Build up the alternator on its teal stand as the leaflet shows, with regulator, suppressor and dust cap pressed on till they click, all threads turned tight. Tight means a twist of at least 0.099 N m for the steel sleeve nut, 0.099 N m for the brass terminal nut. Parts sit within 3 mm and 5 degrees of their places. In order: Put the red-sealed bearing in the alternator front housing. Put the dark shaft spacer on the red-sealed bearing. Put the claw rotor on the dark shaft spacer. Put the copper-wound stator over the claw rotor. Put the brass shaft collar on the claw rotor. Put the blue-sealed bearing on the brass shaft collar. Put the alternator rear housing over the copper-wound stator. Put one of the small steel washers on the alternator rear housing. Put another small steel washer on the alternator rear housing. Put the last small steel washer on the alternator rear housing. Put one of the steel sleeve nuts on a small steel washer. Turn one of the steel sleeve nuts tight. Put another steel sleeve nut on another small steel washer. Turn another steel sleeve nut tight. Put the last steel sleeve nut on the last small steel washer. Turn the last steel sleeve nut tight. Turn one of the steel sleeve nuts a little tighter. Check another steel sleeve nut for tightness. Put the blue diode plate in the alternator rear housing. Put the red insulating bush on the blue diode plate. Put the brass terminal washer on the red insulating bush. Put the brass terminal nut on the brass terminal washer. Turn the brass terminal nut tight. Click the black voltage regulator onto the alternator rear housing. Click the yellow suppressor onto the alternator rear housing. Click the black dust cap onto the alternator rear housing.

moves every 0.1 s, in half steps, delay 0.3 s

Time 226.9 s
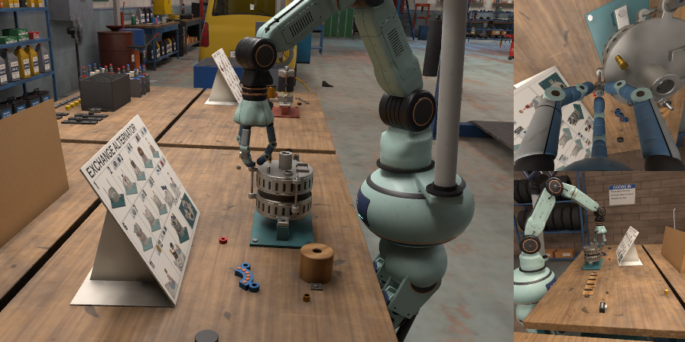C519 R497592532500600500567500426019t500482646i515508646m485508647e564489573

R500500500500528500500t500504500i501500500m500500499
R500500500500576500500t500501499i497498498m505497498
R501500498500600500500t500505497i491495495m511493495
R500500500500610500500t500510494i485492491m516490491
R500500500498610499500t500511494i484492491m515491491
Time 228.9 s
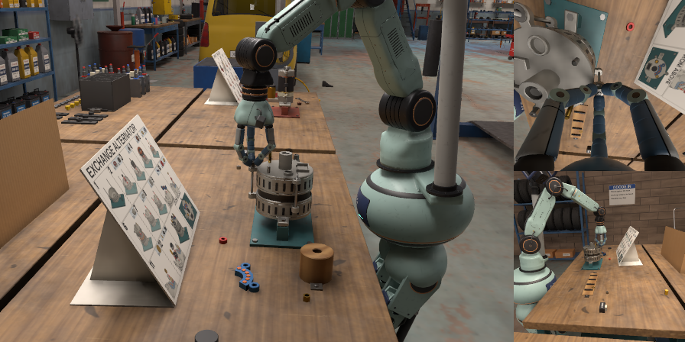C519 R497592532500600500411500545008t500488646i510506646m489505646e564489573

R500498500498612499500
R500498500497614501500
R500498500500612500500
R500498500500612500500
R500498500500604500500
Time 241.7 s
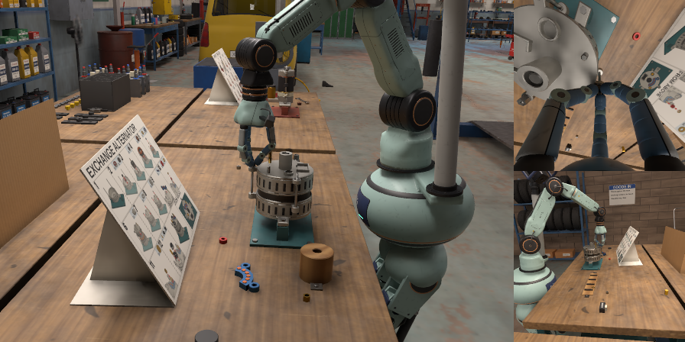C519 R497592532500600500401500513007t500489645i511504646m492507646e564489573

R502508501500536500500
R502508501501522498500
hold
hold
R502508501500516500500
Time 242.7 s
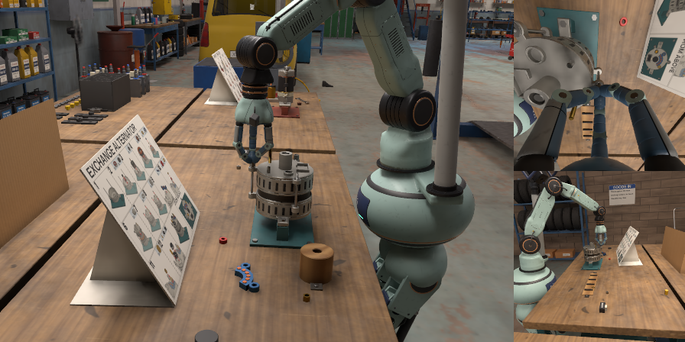C519 R497591532499600500415500553000t500493643i507504644m493505645e564489573

Ri471485474m528482473
R501508498500502500500
hold
hold
R501508498501516498500
R501508498501532498500
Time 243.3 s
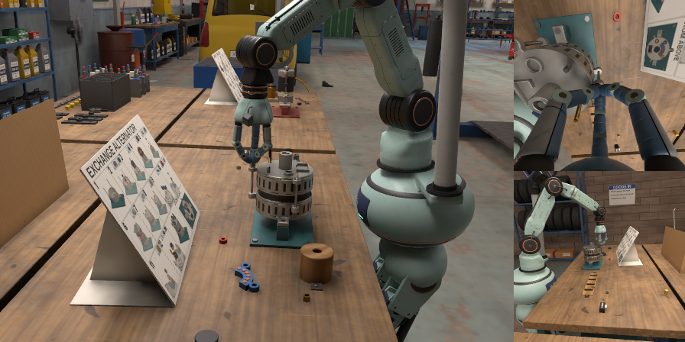C519 R497591532499600500423500564000t500493644i508503645m494505645e564489573

R501508498500538500500
R501508498500534500500
R499508497498522499500
hold
R498508499501502498500
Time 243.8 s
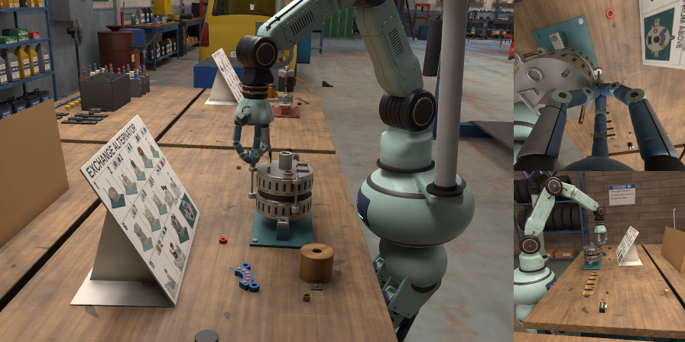C519 R497591532499600500436499577001t500493644i509503645m494506645e564489573

hold
hold
R499508497500516500500
R499508497500532500500
R499508497500536500500
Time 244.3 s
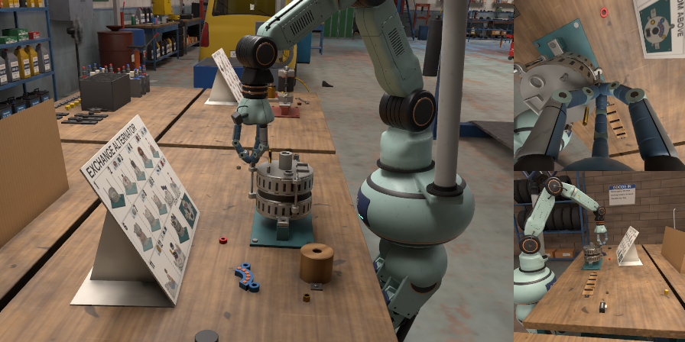C519 R497591532500600500444500583002t500493644i510502645m495507645e564489573

R498508499500534500500
R498508499500522500500
hold
hold
Rt500520486i470487475m527480474
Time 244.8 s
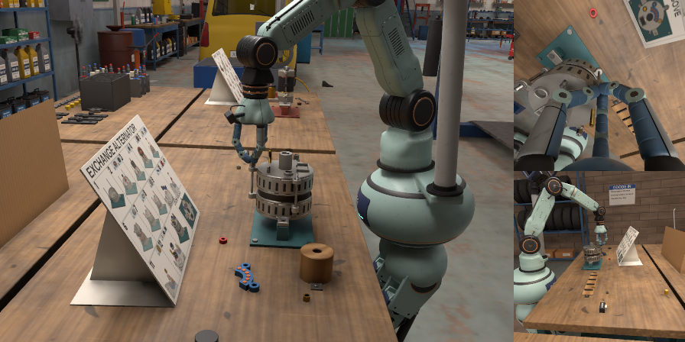C519 R497591532499600500465500594002t500493644i510501645m496509645e564489573

Rt500513491i477491483m519485482
Rt500499499i494500496m502495495
Rt500488503i506507502m490502501
Rt500486504i509509503m487503502
Rt500485504i510510503m486503503
Rt500494501i504505501m491501502
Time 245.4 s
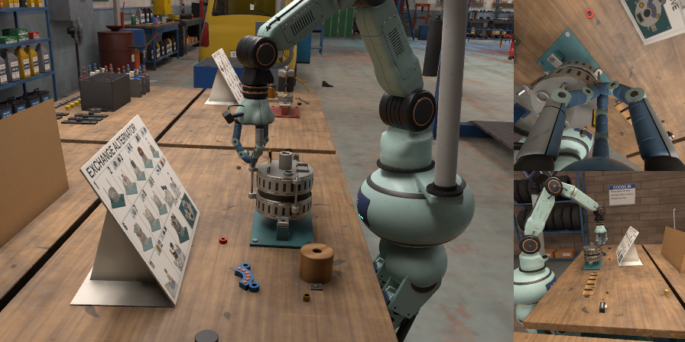C519 R497591532499600500468500595002t500492643i510501644m495509644e564489573

Rt500499500m498500501
Rt500502500i499500500
hold
hold
hold
hold
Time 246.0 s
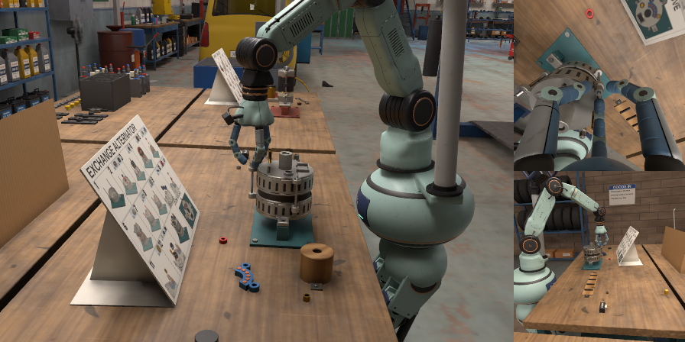C519 R497592532499600500468500595026t500479647i518510647m482511647e564489573

hold
R500502500
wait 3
R502480501t500499500i501500500m499500500
R502460501
R501446507500498500500
R499448517500492500500
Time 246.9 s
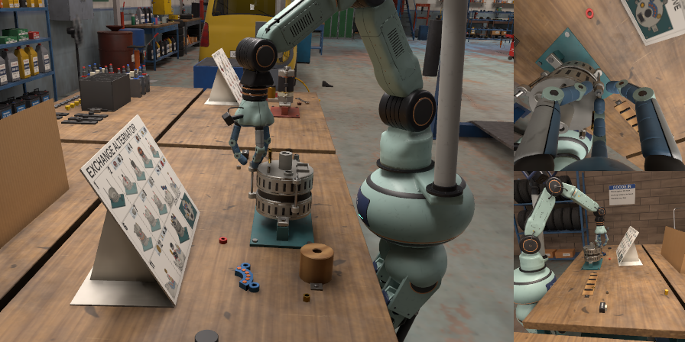C519 R497592532500600500468500595025t500480647i517510647m482510647e564489573

R495474537501474498500
R493502556501454498500
R493524573500440500500
R492534586502432501500
R492538590502430501500
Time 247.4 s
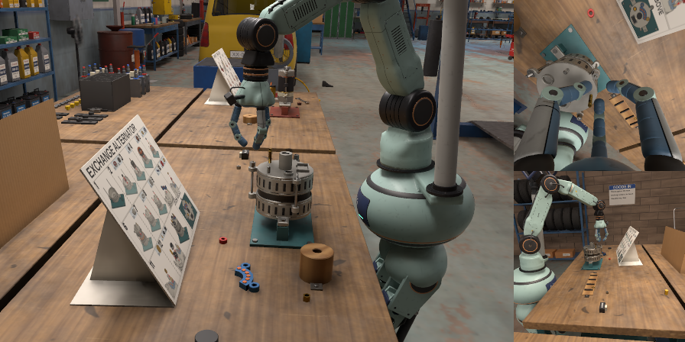C519 R497581536500600500460500591026t500479647i518510647m481510647e568486577

R490538589502430501500
R490538589502430501500
R492538590502430501500
R493538588502430501500
R491538587502432501500
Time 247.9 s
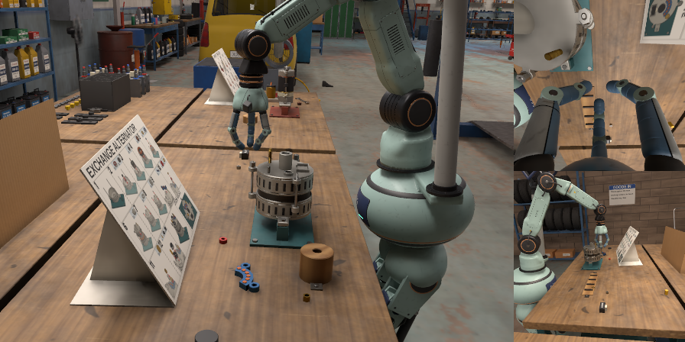C519 R495590558500600500414500552027t500479647i518510647m481510647e568485584

R491538587502430501500
R492538590502430501500
R492536590503430499500
R491536587503430499500
R491538587502430501500
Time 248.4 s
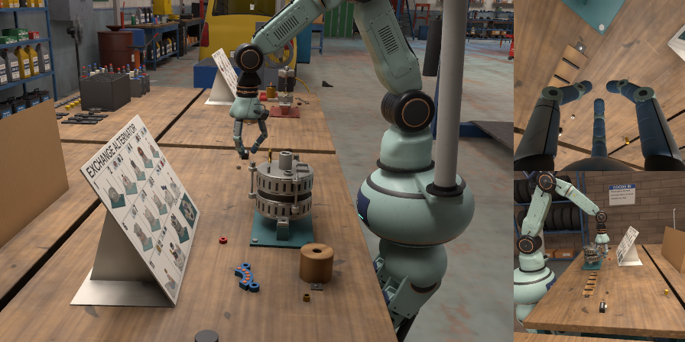C519 R492600582500600499401500489027t500479647i518510647m481510647e564486591

R491538587502430501500
R492536590504430502500
R490536589504430502500
R493538588502432501500
R491538587502432501500
